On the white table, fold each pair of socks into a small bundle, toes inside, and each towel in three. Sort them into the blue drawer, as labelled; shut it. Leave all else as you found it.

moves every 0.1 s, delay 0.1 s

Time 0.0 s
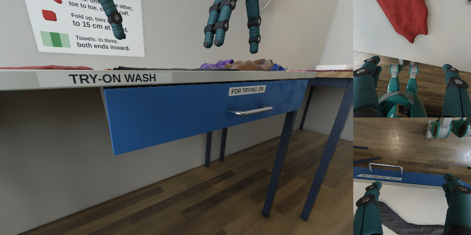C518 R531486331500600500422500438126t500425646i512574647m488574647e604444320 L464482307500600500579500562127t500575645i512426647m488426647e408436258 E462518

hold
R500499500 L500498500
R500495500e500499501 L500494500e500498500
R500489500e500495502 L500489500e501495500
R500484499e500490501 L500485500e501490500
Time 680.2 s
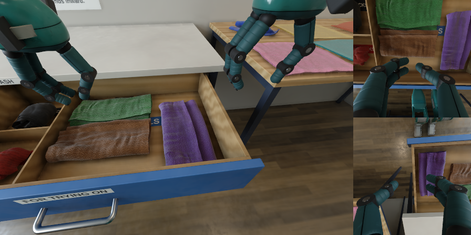C546 R540532309500600500401500489058t500462646i512537647m488537647e608459283 L454540303499600509600500510014t500516645i512485646m488485646e394450264 E494546

R510496503 L496503476502500500500e491496491
R509497502 L497503477
R508497502 L498503478501500500500
R507498502 L498504479
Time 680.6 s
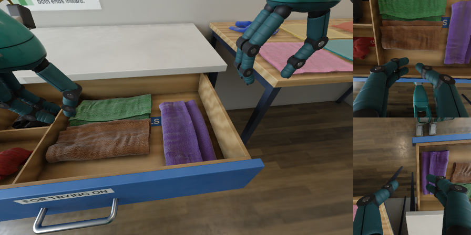C546 R544530310501600500401501489058t500462646i512537647m488537647e611458281 L452542293499599512599500510014t500516645i512485646m488485646e390449260 E494546

R507497502 L499504480501500500500
R506498502 L500504480
R505498502 L501504481501500500500
R503499501 L501503489
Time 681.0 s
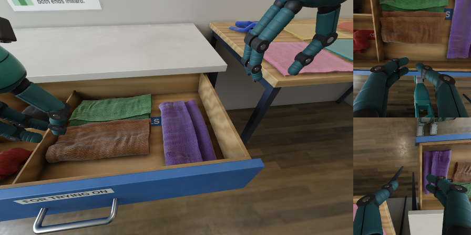C546 R547530311501600500401501489058t500462646i512537647m488537647e612457280 L451544284499599513599500510014t500516645i512485646m488485646e388451258 E494546

L501501496
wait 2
R500500500
hold
L500501500
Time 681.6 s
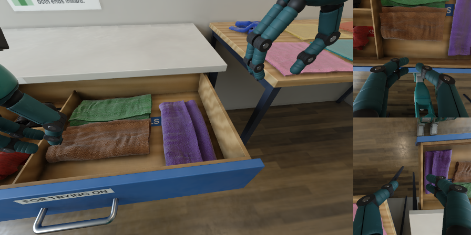C546 R547529311501600500401501489058t500462646i512537647m488537647e613457280 L452544282499599513599500510014t500516645i512485646m488485646e388451258 E494546

R500500501 L500503500
R500500502 L500504499
L501504499
hold
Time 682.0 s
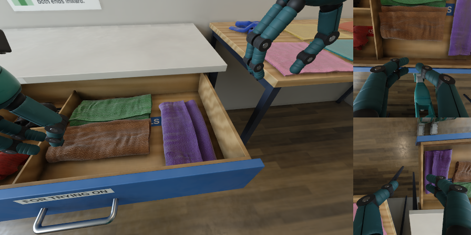C546 R547529311501600500401501489058t500462646i512537647m488537647e612457280 L452546282499599513599500510014t500516645i512485646m488485646e388452259 E494546

L500501500
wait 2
E502501
E520506
E548513
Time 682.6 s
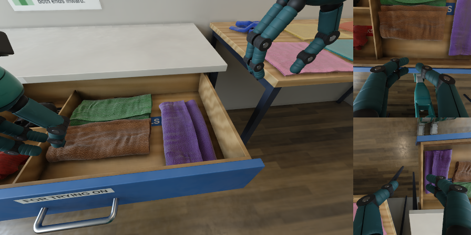C546 R549529311501600500400501491058t500462646i512537647m488537647e613457278 L453546283499599513600500508014t500516645i512485646m488485646e389452261 E495546

E574519
E583521
E569517
R500500501500500501500
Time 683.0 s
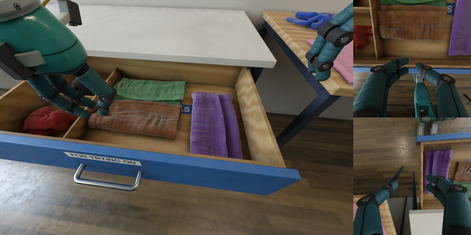C551 R573528292500600499403501525058t500462646i512537647m488537647e623455239 L473544297504599513597500474014t500516645i512485646m488485646e405451298 E515551

hold
R500500500
hold
hold
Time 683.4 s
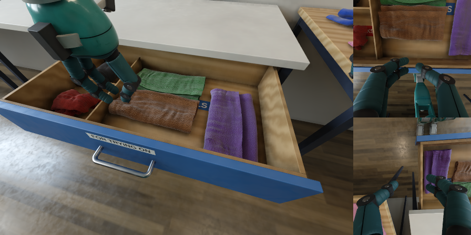C551 R575527289500600500404500529058t500462646i512537647m488537647e623455235 L476544299504599513596500471014t500516645i512485646m488485646e408450302 E517552

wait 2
L498500495
L497501489
L496501486e501499500
L496502486
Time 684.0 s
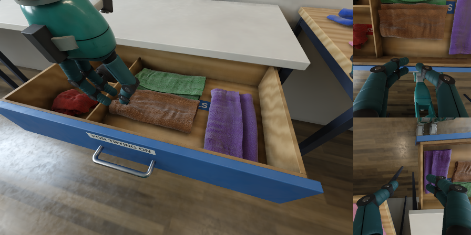C551 R575527289500600500404500529058t500462646i512537647m488537647e623455235 L475544296504599513596500471014t500516645i512485646m488485646e408450302 E517552

L496503486
L496505485
L496505485499500501500
L495506485
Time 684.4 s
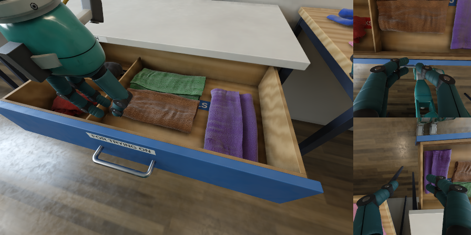C551 R575527289500600500404500529058t500462646i512537647m488537647e623455235 L473545289504599513596500471014t500516645i512485646m488485646e408453303 E517552

L495508485
L496510485
L496511486
L496512487
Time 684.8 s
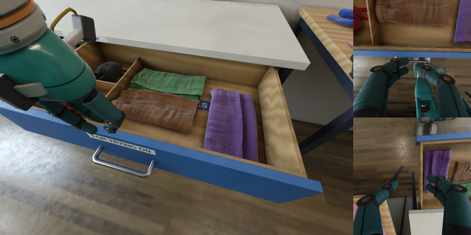C551 R575527289500600500404500529058t500462646i512537647m488537647e623455235 L471549283503599512596500471014t500516645i512485646m488485646e408458303 E517552

L496515488
L497518490e504515501
L498518493
L498518496
